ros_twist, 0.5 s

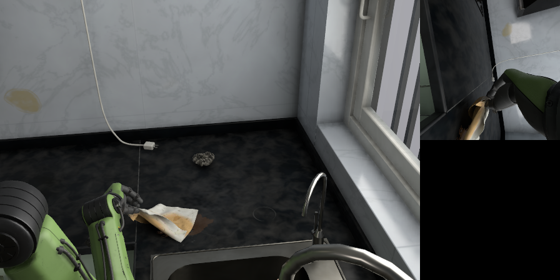R 524 -301 82, 43 -56 -71, 87 46 16, 0, tips 14 41 126, 21 52 126, 4 50 127, -12 47 122. Camera -504 -424 883, 86 -8 -51, -11 -99 -3

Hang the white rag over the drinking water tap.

twist: {linear: {x: 0.004, y: -0.038, z: 0.170}, angular: {x: -0.06, y: 0.10, z: -0.22}}
gripper: {position: 0.000}
thumb: {thumb_x: 0.000, thumb_y: 0.000, thumb_z: 0.000}
index: {index_x: 0.000, index_y: 0.000, index_z: 0.000}
middle: {middle_x: 0.000, middle_y: 0.000, middle_z: 0.000}
ring: {ring_x: 0.000, ring_y: 0.000, ring_z: 0.000}
